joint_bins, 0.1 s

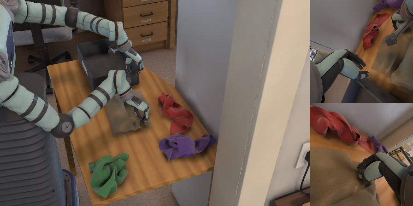R joints 41 10 -28 82 29 -118 112, 560 -134 812, 1 -1 -100, 77 -64 1, 0, tips 13 36 103, 18 44 105, 4 44 104. L joints 66 34 -52 88 77 -95 71, 560 68 912, -16 5 -99, -94 28 17, 15, tips 13 -26 104, 18 -53 105, 3 -53 105. Torso joints 255. Base. Camera 367 -1332 1877, 16 76 -63, 98 -20 0

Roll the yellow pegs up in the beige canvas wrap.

128 127 130 131 129 124 128 0 128 128 128 128 128 128 128 127 128 128 128 128 128 128 128 128 46 128 128 128 128 128 128 128 128 128 128 128 128 128
